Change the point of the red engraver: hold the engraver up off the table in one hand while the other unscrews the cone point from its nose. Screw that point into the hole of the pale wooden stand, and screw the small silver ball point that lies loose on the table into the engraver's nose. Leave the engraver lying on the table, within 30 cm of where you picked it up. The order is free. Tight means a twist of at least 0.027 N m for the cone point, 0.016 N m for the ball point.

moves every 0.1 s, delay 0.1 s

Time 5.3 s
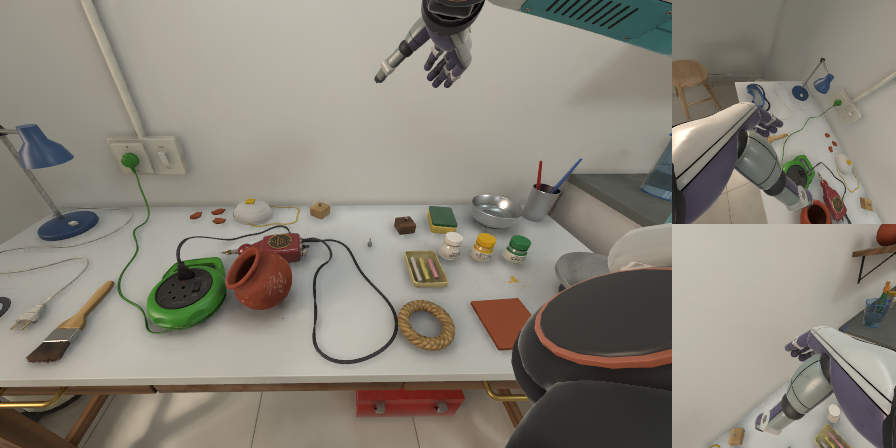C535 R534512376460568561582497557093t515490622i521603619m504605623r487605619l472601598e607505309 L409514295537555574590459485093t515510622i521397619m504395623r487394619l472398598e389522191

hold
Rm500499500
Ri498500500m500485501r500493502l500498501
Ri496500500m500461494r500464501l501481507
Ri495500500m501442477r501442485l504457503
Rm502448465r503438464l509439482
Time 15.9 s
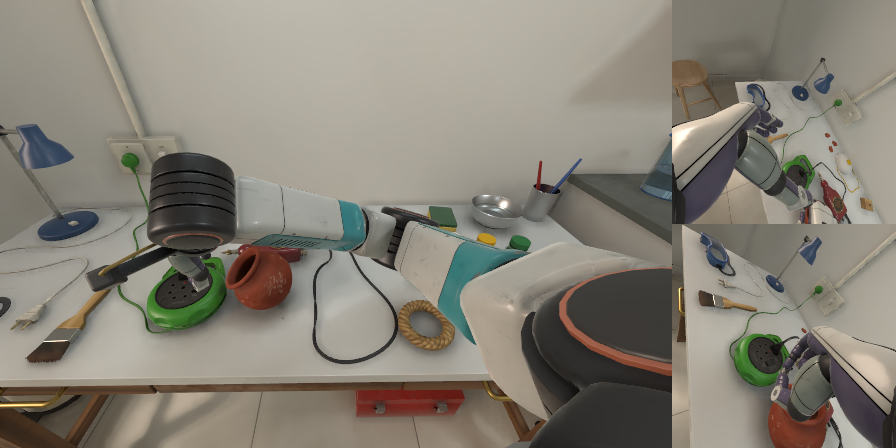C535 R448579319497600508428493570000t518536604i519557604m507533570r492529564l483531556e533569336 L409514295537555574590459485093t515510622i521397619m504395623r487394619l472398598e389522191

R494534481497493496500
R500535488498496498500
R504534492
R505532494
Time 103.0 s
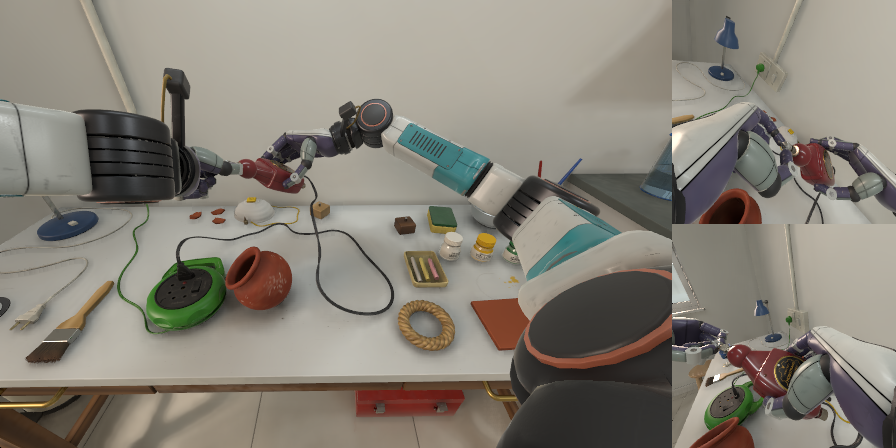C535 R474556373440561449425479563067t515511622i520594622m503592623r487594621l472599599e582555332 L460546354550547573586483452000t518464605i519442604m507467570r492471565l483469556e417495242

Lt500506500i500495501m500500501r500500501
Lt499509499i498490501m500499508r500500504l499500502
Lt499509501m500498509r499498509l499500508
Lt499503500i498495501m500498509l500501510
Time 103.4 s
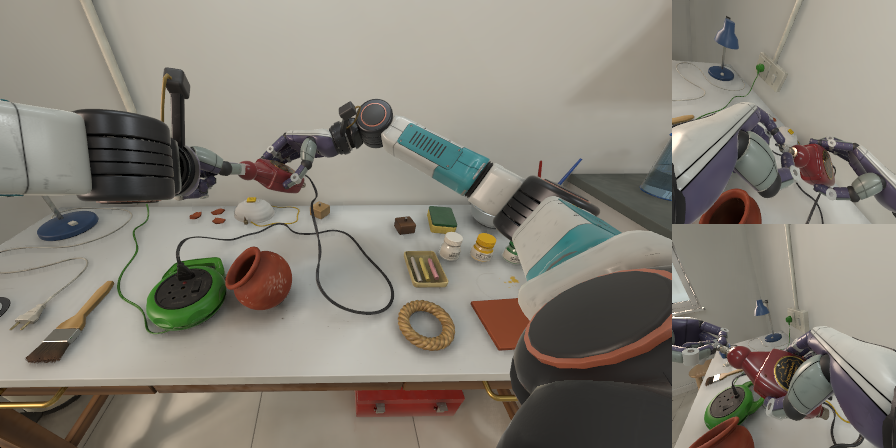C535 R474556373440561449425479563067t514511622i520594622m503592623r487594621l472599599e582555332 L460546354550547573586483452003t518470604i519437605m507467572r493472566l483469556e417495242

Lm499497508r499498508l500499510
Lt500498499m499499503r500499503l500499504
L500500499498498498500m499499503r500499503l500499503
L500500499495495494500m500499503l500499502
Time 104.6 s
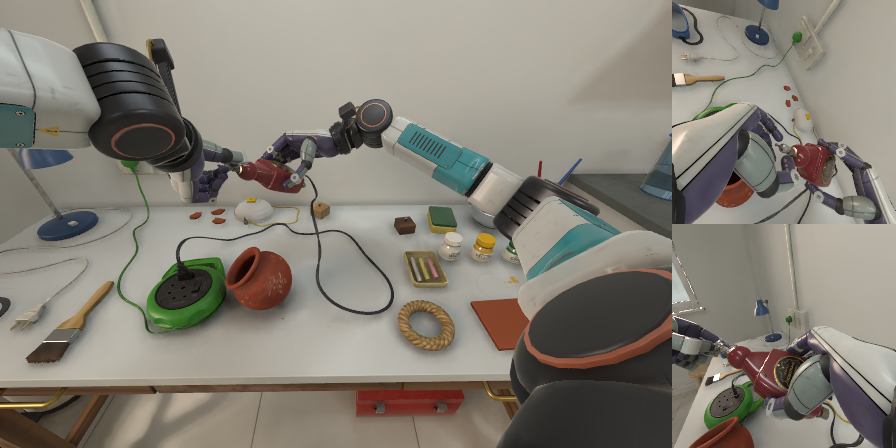C535 R474556373440562449425479563067t514511622i520594622m503592623r487594621l472599599e582555332 L460546354550547573582448478010t517472604i517432606m506464586r492468578l482467570e421492243

hold
hold
Lt500497500i501504499
Lt500495500i501506499
hold
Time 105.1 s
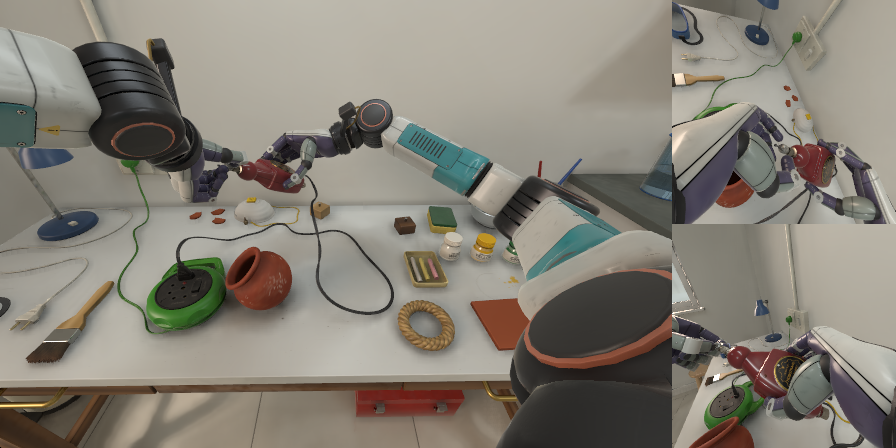C535 R474556373440562449425479563067t514511622i520594622m503592623r487594621l472599599e582555332 L460546354550547573582448478009t517472604i517432606m506464586r492468578l482468570e421492244

Li500505499
Li500505499
Lt500499500i501505499
Lt500498500i501505499
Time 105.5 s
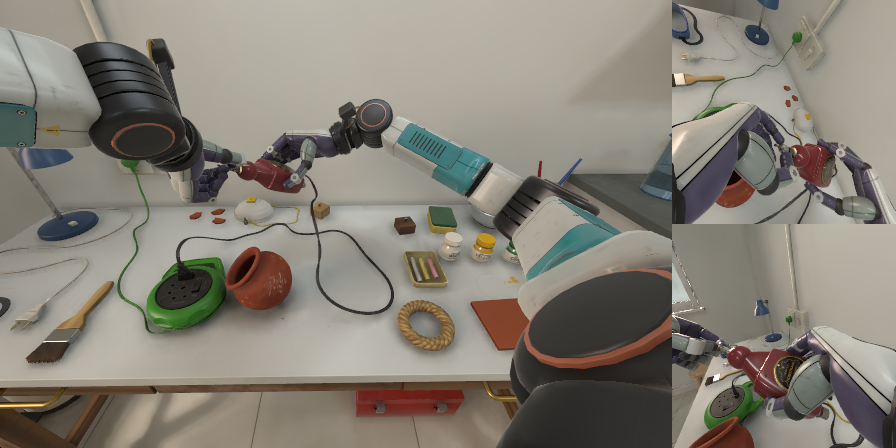C535 R474556373440562449425479563067t514511622i520594622m503592623r487594621l472599599e582555332 L460546354550547573582448478001t517467604i518439604m506464586r492468578l482468570e421492244

Lt500496500i501505499
Rt505548482i500482502 Lt500498500i500501500
Lt501496497i501504497m500500499r500501498l500500499
Lt501492495i501508494m500502496r500501496l501501496
Lt501489494i502512492
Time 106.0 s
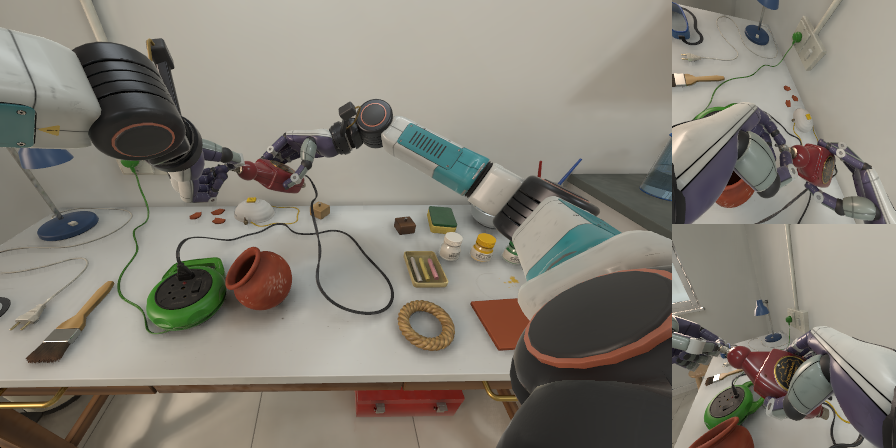C535 R474556373440561449425479563067t514511622i520594622m503592623r487594621l472599599e582555332 L460546354550547573582448478000t518465604i519442604m506464586r492469578l482468570e421492243

Lm500502496r500501496l502501496
Lt501489494i503513492m500502496r500501496l501501496
Lm500502496r500501496
Lm500501496r500501496l501501496
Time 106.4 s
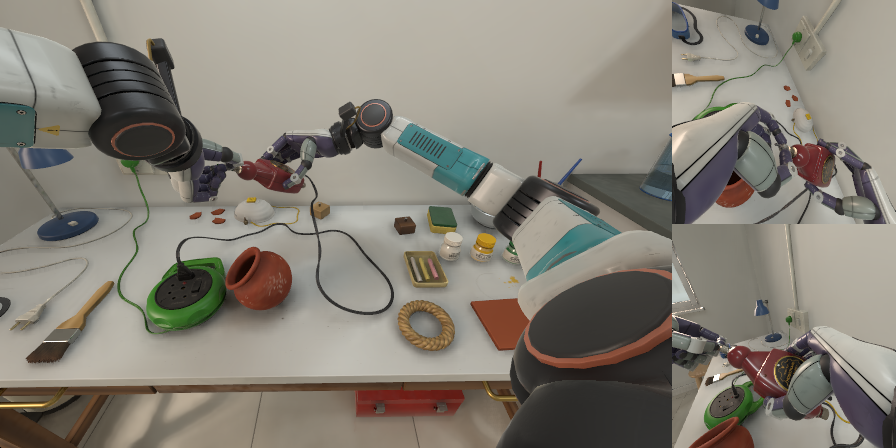C535 R474556373440561449425479563067t515511622i520594622m503592623r487594621l472599599e582555332 L460546354550547573582448478000t518464604i520443604m506467581r492470573l483469564e421492243

Lm500501496r500501496l501500496
L500500499501501502500i503512492m500501496r500501496
L500500499504504505500m500501496r500501496l500500497
L500499499507506510500m500501496r500501496l500500498
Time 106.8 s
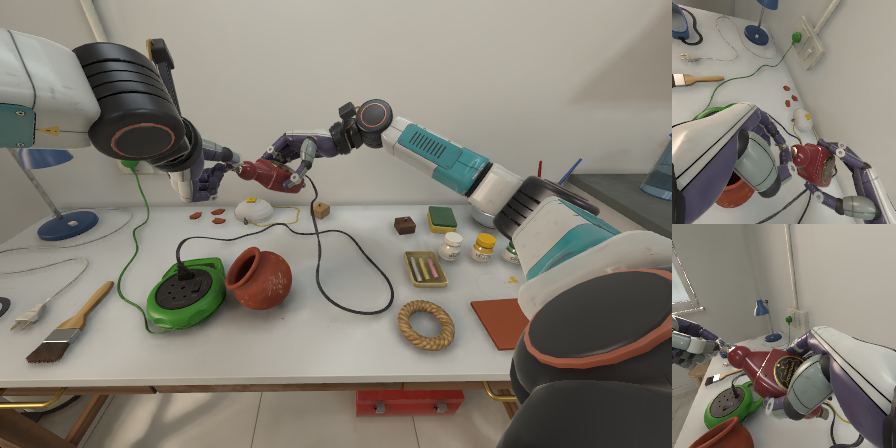C535 R474556373440561449425479563067t515511622i520594622m503592623r487594621l472599599e582555332 L460546354550547573583450476000t518464604i519443604m507468576r492471569l484469559e421492243

L499499499509508514500
L500499500511510516500m500500497r500500497l500499499
L500500500512511516500e495504498
L500500499510510514500
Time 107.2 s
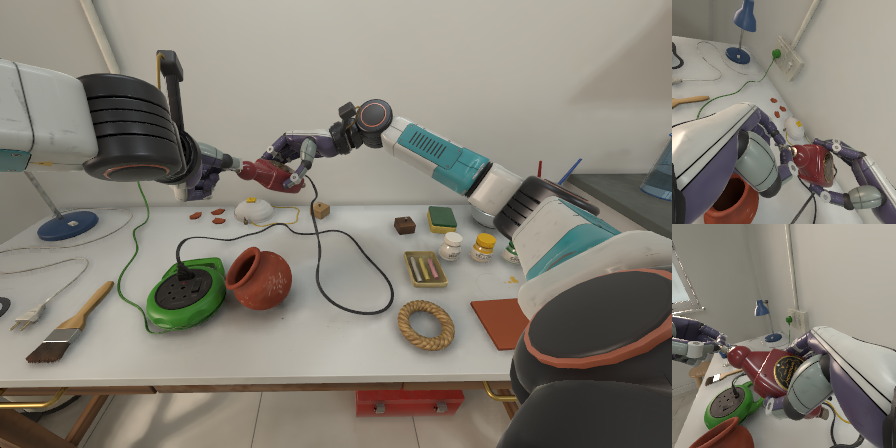C535 R474556373440561449425479563067t515511622i520594622m503592623r487594621l472599599e582555332 L460547354550548573587473458000t519464604i519443604m507469572r492472566l483469557e419493242

L500499499508507511500t499489493m500499498r500499498
L500499500505504507500
L500500500502502503500
L500499499
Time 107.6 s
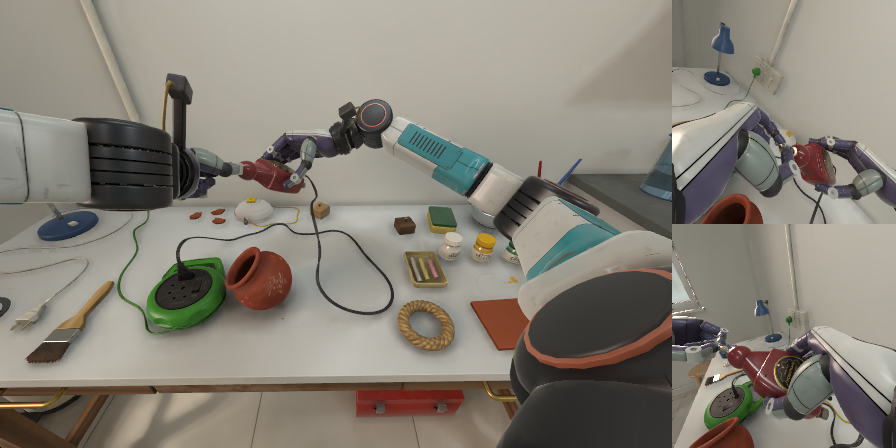C535 R474556373440561449425479563067t515511622i520594622m503592623r487594621l472599599e582555332 L460547354550548573585489449000t521464604i519443604m507468570r492471565l483469556e418495242

L500499499
hold
Lt498494497i501507496
Lt501500500i500501500r500500501
Lt500501500i500499500r500500501
Lr500500499
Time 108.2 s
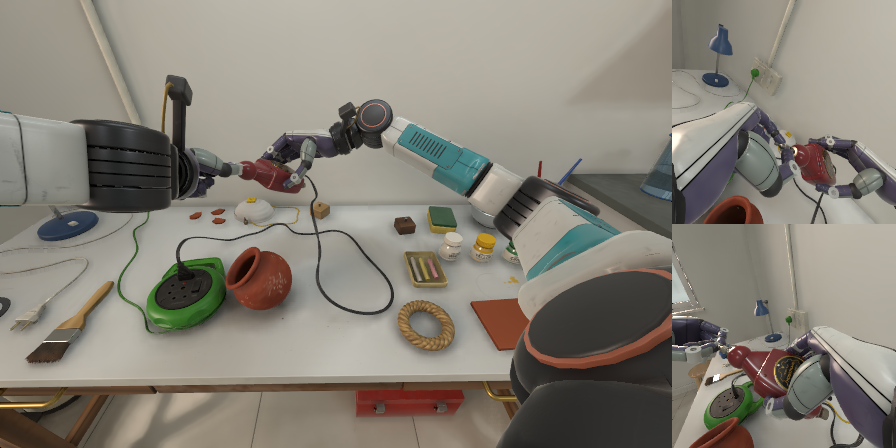C535 R474556373440561449425479563067t515511622i520594622m503592623r487594621l472599599e582555332 L460547354550548572585490448000t521464605i519442605m507468570r492471565l483469557e417495241

Lt499501500i500499500r500500499
Lt499502500i500499500
Lt499506500i499495501m500500501r500500501
Lt498510501i499490501m500500503r500500503l499499504
Lt498507499i499492500m500498511r500501506l499500506
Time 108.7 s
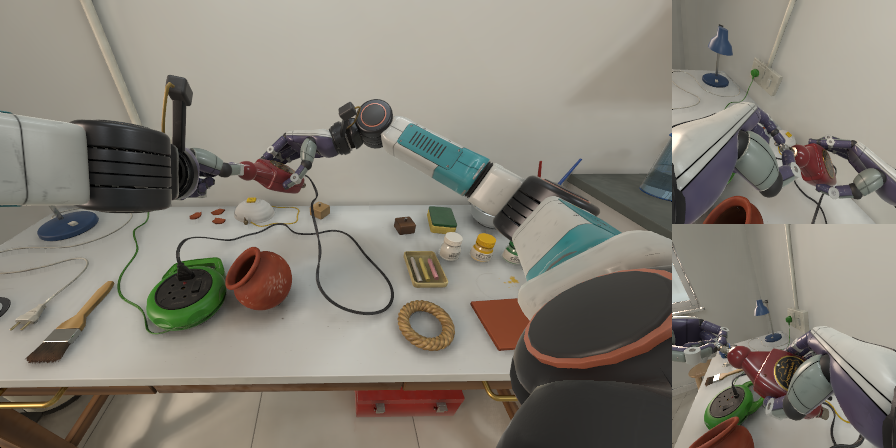C535 R474556373440562449425479563067t515511622i520594622m503592623r487594621l472599599e582555332 L460547354550548572585490448000t521467605i519440605m507468570r492471565l483469557e417495241

Lt498502499m500499507r499499509l500500510
Lm500497509r499498508l500499507
Lm500499503r499497507l500499506
Lt499499500m500499503r500499503
